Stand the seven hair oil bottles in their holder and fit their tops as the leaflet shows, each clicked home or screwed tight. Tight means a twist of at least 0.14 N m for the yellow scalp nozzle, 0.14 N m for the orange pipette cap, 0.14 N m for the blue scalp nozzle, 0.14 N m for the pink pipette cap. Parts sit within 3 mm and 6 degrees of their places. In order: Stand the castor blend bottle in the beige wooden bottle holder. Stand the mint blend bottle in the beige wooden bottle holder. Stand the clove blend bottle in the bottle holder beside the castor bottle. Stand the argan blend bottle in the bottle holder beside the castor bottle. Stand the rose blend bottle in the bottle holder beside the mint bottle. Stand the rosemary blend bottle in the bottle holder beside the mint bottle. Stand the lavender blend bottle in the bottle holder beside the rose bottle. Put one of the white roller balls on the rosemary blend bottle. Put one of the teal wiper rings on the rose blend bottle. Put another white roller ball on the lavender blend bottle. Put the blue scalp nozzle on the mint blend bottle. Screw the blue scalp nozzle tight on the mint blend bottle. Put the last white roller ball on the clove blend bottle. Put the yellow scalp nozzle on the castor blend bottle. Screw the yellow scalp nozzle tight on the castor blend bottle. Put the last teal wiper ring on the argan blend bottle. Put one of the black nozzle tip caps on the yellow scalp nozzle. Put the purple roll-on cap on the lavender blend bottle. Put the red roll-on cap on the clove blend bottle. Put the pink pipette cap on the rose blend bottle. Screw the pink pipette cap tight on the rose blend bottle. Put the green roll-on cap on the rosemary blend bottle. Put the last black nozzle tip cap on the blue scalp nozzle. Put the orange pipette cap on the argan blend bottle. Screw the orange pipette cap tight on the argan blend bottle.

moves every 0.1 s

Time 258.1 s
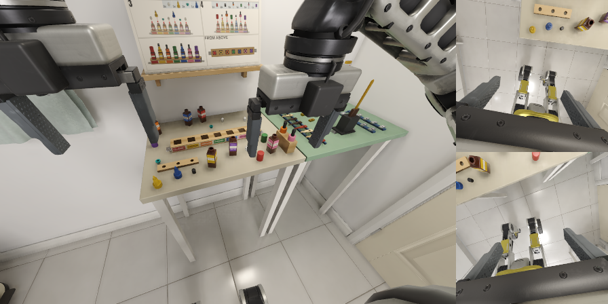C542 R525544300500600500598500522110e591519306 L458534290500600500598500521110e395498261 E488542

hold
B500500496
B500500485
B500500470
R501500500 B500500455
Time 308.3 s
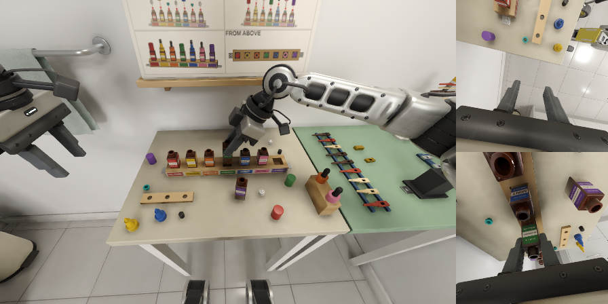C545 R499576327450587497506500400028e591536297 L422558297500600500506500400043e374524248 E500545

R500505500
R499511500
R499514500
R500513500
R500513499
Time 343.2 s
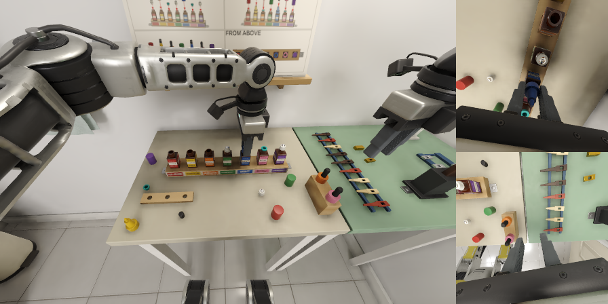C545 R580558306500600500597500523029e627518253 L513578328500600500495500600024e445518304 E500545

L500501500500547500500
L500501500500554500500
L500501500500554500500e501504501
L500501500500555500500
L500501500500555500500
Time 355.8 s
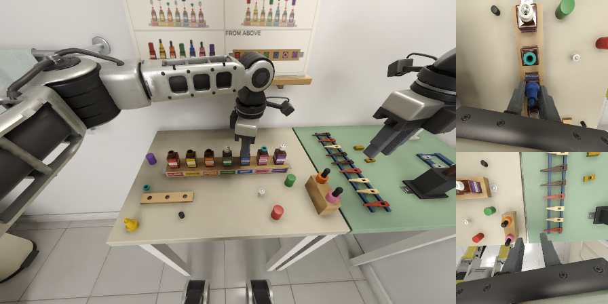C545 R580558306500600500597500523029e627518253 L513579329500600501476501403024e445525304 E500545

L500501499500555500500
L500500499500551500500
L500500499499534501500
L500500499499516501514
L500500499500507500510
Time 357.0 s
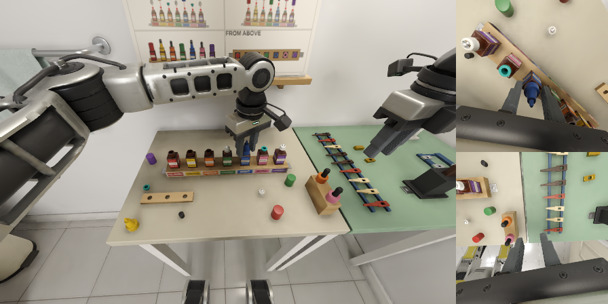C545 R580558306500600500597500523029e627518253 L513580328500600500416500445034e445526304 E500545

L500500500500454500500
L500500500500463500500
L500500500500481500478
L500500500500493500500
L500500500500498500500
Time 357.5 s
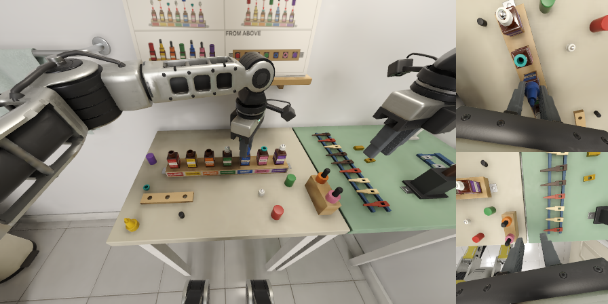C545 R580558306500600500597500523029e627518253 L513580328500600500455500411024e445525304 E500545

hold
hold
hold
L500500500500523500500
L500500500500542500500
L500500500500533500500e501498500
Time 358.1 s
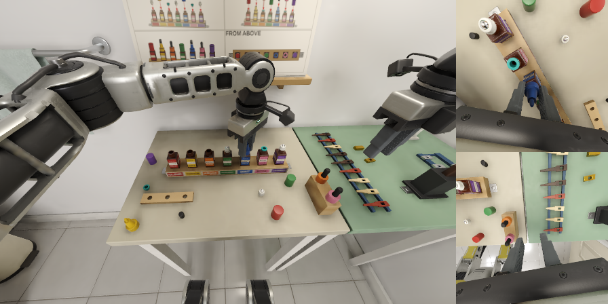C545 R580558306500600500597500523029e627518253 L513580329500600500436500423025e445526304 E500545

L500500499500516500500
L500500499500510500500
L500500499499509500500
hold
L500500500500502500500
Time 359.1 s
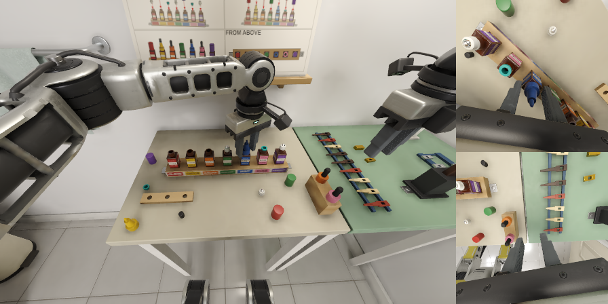C545 R580558306500600500597500523029e627518253 L513579328500600500417500444037e445525304 E500545

hold
hold
hold
L500500500500497500500
L500500500500493500500
L500500500500492500500
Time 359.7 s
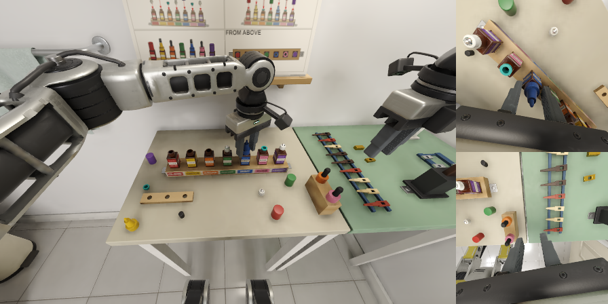C545 R580558306500600500597500523029e627518253 L513579328500600500420500441035e445525304 E500545

L500500500500493500500
L500500500500496500500
hold
hold
L500500500500500500478
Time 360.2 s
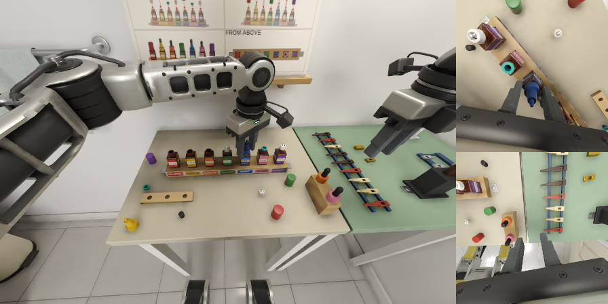C545 R580558306500600500597500523029e627518253 L513579328500600500424500435035e445525304 E500545

hold
hold
hold
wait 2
L500500500500504500500
L500500500500508500500
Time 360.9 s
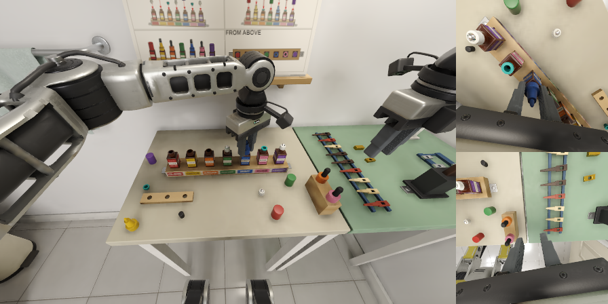C545 R580558306500600500597500523029e627518253 L513579328500600500421500438025e445525304 E500545

L500500500500509500500
L500500500500507500500
hold
hold
L500500500500501500515
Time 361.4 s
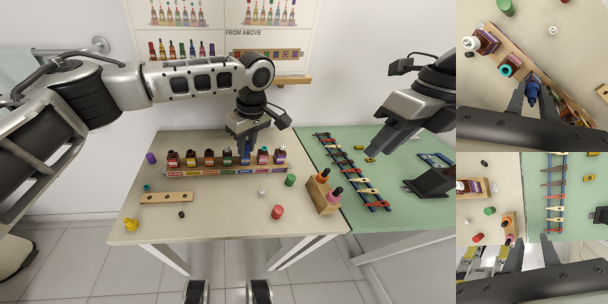C545 R580558306500600500597500523029e627518253 L513579329500600500417500444027e445526304 E500545

L500500500500501500511
hold
hold
hold
hold
L500487500
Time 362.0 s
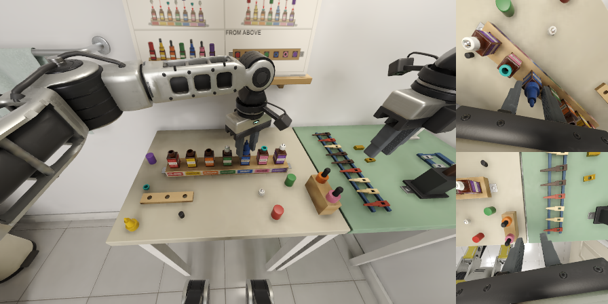C545 R580558306500600500597500523029e627518253 L513579328500600500417500445035e445526304 E500545

L500475498500500500495
L503475490
L507483480498500499500
L512505470493500496500e500505501
L514526463490500494500e498519502
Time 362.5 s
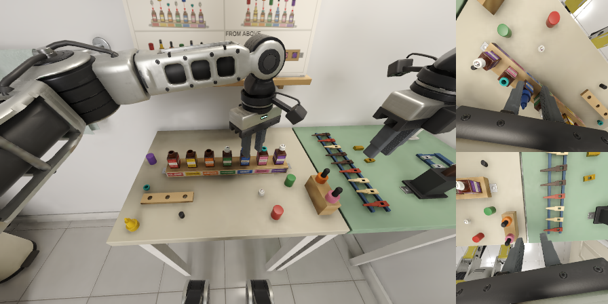C545 R580558306500600500597500523029e627518253 L516572320503600496417500445030e445523304 E500545

L515537462493500496500e500522501
L515537466499500499500
L513530475506500504500
L509522486510500506500
L504512494507500504500
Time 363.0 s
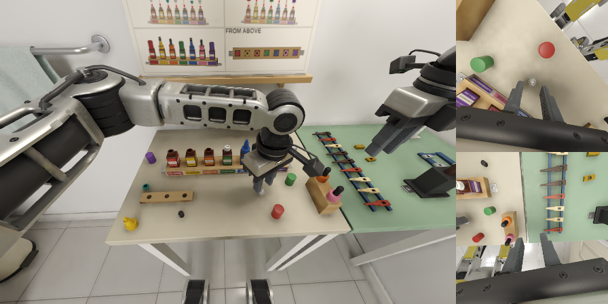C545 R580557306500600500597500523029e627518254 L524589304501600499417500445030e451529304 E500545

L501503498
hold
hold
L500505500
L500511500
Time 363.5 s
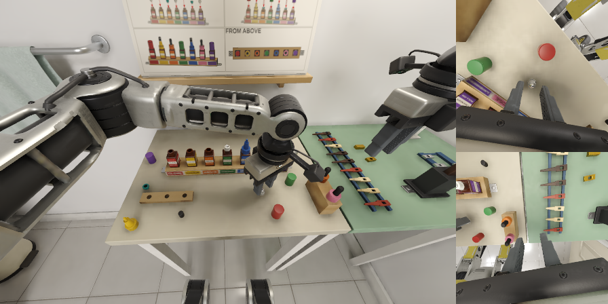C545 R580557306500600500597500523029e627518253 L524590304500600500417500445030e452529304 E500545

L500513500
L501511500
L500506500
L500502500
hold
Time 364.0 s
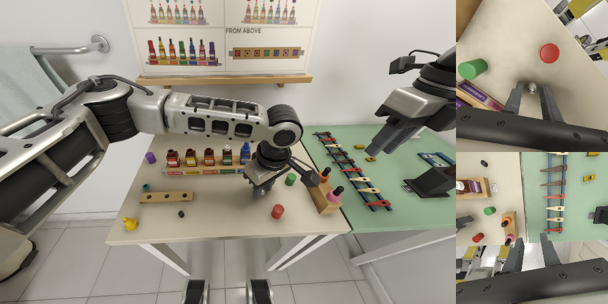C545 R580557306500600500597500523029e627518253 L524594304500600500417500445030e452532304 E500545

L500500500500500500470
hold
hold
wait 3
L495491502500498500500
L489481503499496499500
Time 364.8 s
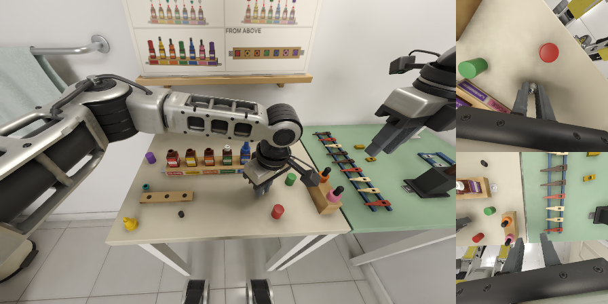C545 R580557306500600500597500523029e627518253 L523593305500600500417500444014e451531304 E500545

L478475506497491498500
L467472509495486497500
L462472512495482496500
L460475513496478496500e454489493
L458479513496474497500e452489489
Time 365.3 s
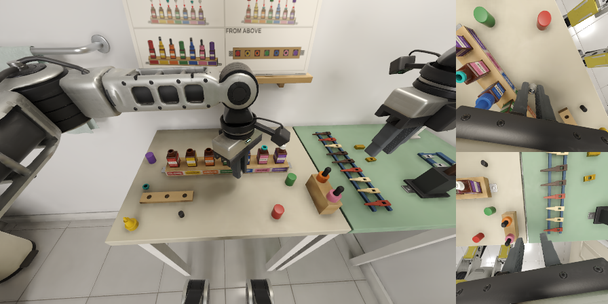C545 R580557306500600500597500523029e627518253 L506578310508600495437501422014e430526303 E500545

L457482514497470497500
L456485515498468496500
L455486516499467496500
L455489516499467496500
L455493516499469495500
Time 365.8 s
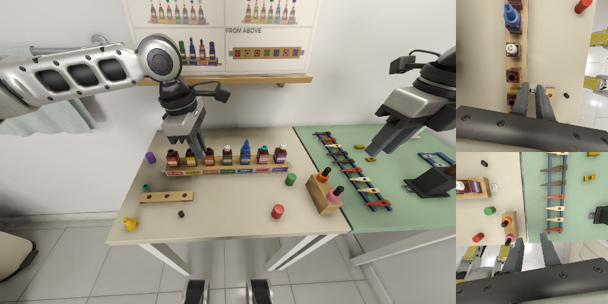C545 R580557306500600500597500523029e627518253 L481570318519598499493501400014e404524292 E500545

L454498517500474494500
L456502516500479494500e465504469
L465503513501484495500
L475503509501489497500
L487502505501495498500
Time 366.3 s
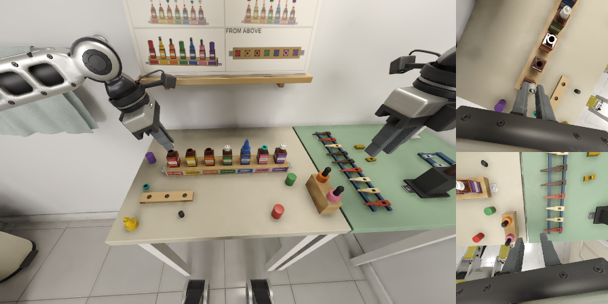C545 R580557306500600500597500523029e627518253 L460570325527596509530500405014e388526277 E500545

hold
hold
hold
hold
L500504500
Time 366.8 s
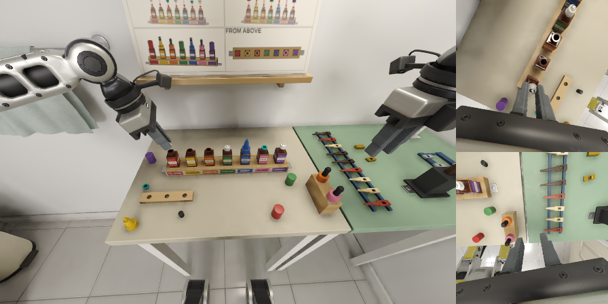C545 R580557306500600500597500523029e627518253 L459570325528596510531500405014e387527276 E500545

L500508500
L500508500
L500504500
L499501499
L497500499
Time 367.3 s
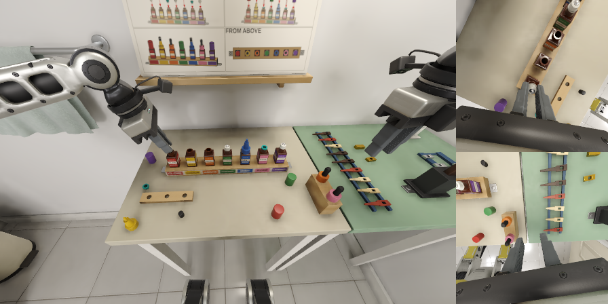C545 R580557306500600500597500523029e627518253 L459573325528596509531500405014e387528276 E500545

L497500499
L498501499499500502500
L500501500497500508500
L501502501495500515500
L503503501494500518500
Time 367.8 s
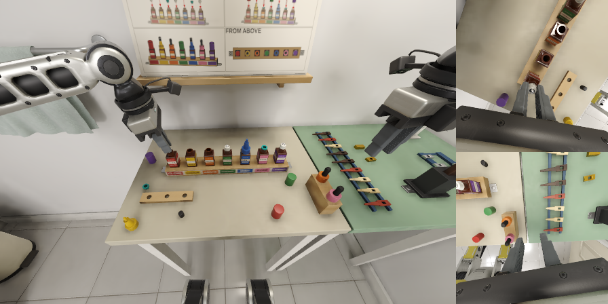C545 R580557306500600500597500523029e627518253 L458574325513599504531500405014e391526280 E500545

L503504501495500518500
L502505501497500511500
L501508500
hold
L499506500
hold
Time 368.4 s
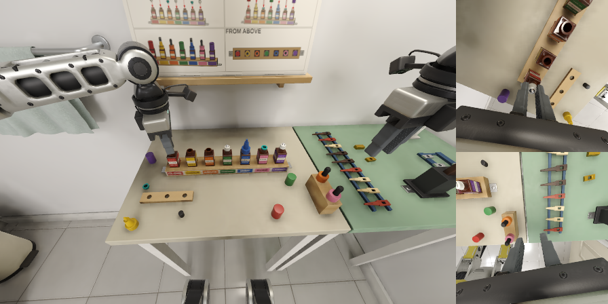C545 R580557306500600500597500523029e627518254 L459575326500600500531500405014e398524287 E500545

hold
L499503500500500500514
L499501500500500500516
L500499500
L500497500500500500509
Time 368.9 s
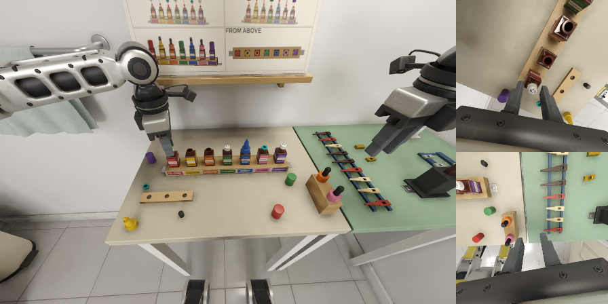C545 R580557306500600500597500523029e627518253 L459575325500600500531500405039e398524287 E500545

L499489500499498502500
L496482497498493504500e503488501
L490486484498480505500e496488495
L484495470498467505500e486493487
L482500461500461501500e477499478
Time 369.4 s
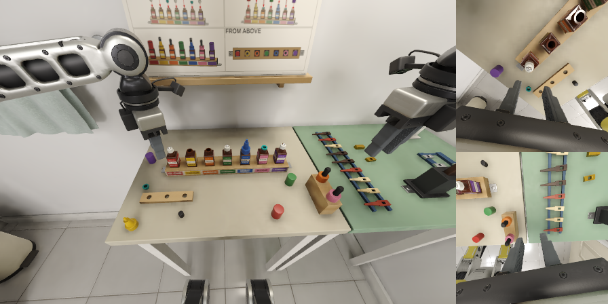C545 R580557306500600500597500523029e627518253 L454570316494600496564501423039e396520285 E500545

L484503456501461498500e470503470
L484508454499462500500e474504471
L484514454493462503500e480506476
L485520456487464504500e484509480
L486524459482467504500
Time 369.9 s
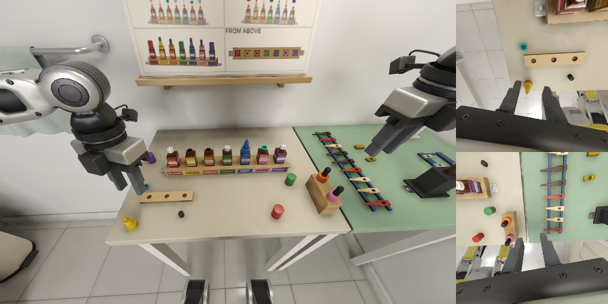C545 R580557306500600500597500523029e627518253 L445577292497598481599500483039e383523270 E500545

L489521467483474503500
L493514477488482501500
L497507489494491500500
hold
L500500500499500500500
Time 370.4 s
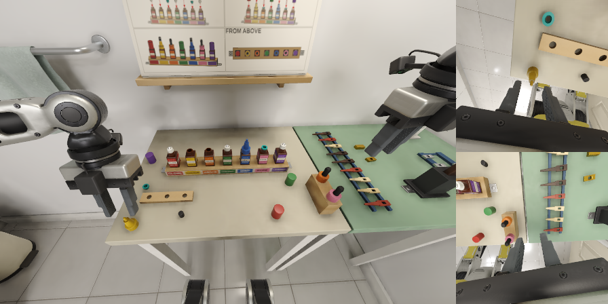C545 R580557306500600500597500523029e627518253 L443582283502594466600500506039e380527265 E500545

L500500500
L500502500
L500508498
L499515497
L499521496
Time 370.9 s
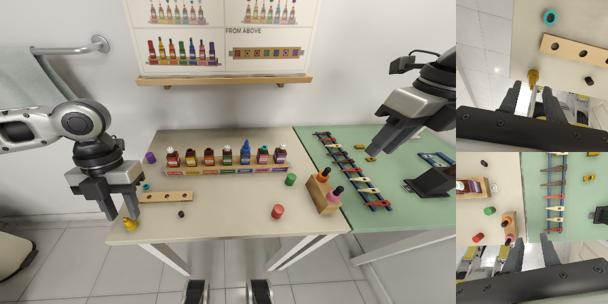C545 R580557306500600500597500523029e627518253 L443587282502594466600500506039e380528265 E500545

L500523495
L500521495
L500517496
L500509498
hold
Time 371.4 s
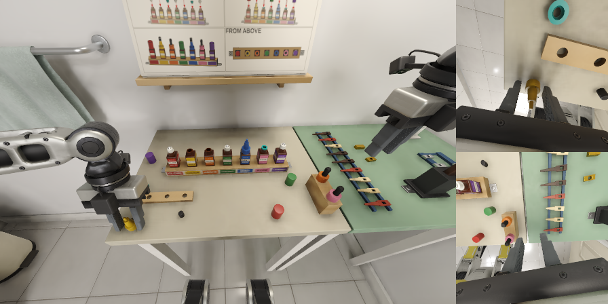C545 R580557306500600500597500523029e627518253 L443596280502594466600500506039e380532265 E500545

L500500500
L500500500500500500461
hold
hold
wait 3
L503491503501496500500
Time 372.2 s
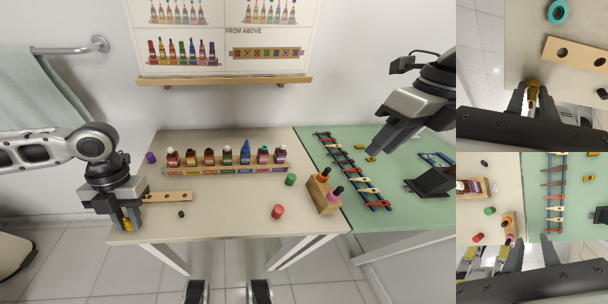C545 R580557306500600500597500523029e627518253 L443596280502594466600500506025e380532265 E500545

L507482508502491500500
L515475517503479501500
L523472526504468501500e506486510
L526473532505463502500
L526475534505461503500
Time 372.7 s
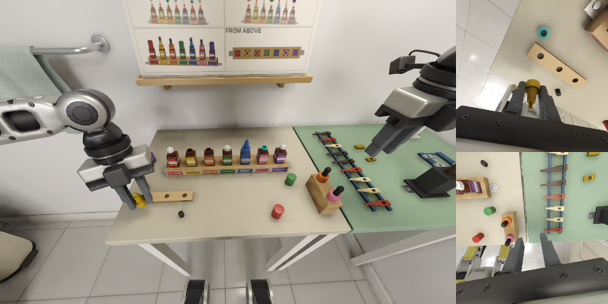C545 R580557306500600500597500523029e627518253 L450584289512596474591500542025e382526269 E500545

L526478537505460504500
L526482539505459505500
L525485540504459505500e523483524
L525487540504460506500
L525490539503464507500
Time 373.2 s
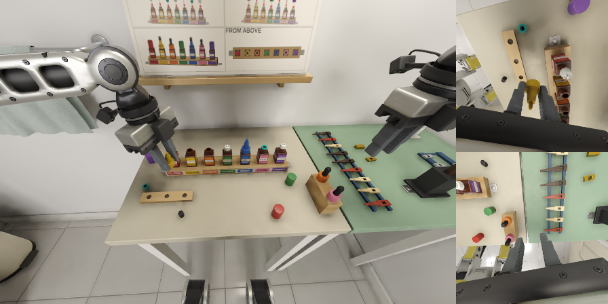C545 R580557306500600500597500523029e627518254 L464573311515599493535501594025e394518282 E500545

L525495536502470508500
L521499529501480506500
L515502519501489504500
L507502509501495502500
L502501503500498501500
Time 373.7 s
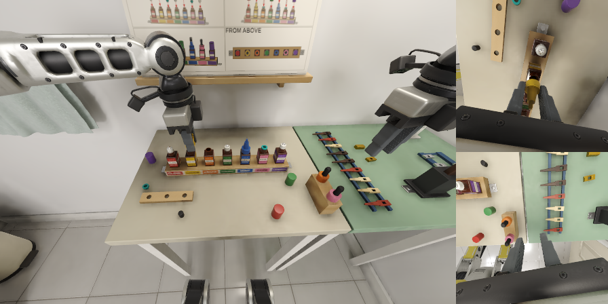C545 R580557306500600500597500523029e627518253 L475571326505600500494500600025e409514293 E500545

hold
hold
L500505499
L499509499
L499508500
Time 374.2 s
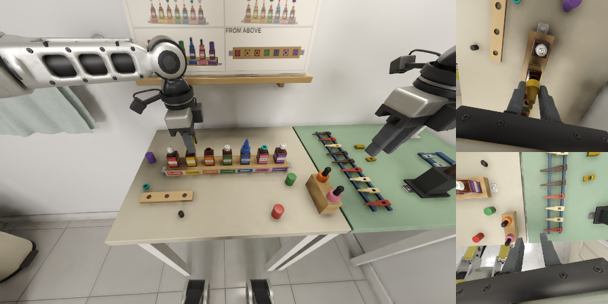C545 R580557306500600500597500523029e627518254 L475573326505600500494500600025e409515293 E500545

L499505500
L498502500
L498501500
L497500500
L497500500
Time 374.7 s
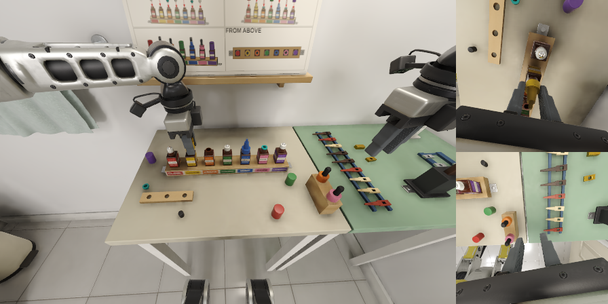C545 R580557306500600500597500523029e627518253 L474575326505600500494500600025e408516293 E500545

L497500500
L498501500500500499500
L499501500501500492500
L500501500501500484500
L500501500501500481500e473513483
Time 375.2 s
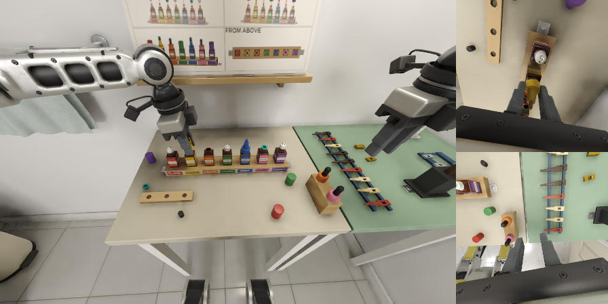C545 R580557306500600500597500523029e627518253 L473575326517598501494500600025e402519289 E500545

L501501500501500482500
L502501500500500489500
L501502500500500496500
hold
L500501500
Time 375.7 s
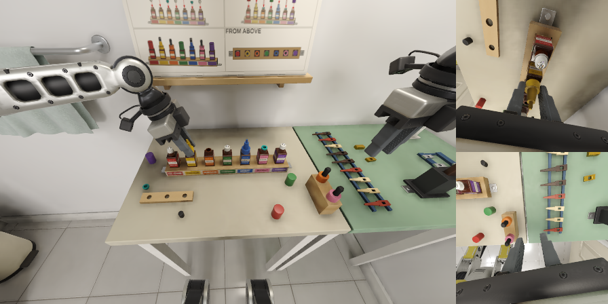C545 R580557306500600500597500523029e627518253 L474576326534594502494500600025e396523285 E500545

hold
hold
L500501500500500500514
hold
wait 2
L499500500499498506500
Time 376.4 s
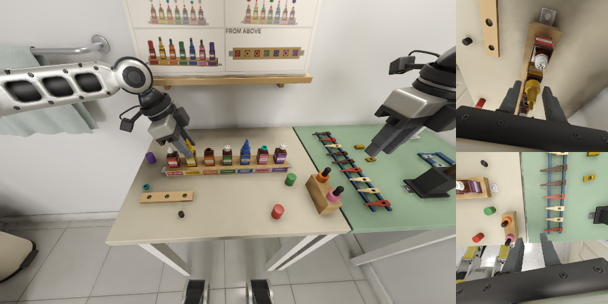C545 R580557306500600500597500523029e627518253 L474576326534594502494500600039e395523285 E500545

L498501500499493515500
L497501501498490521496
L497500500497490522500
L497499500498493517478
L499500500499497508500
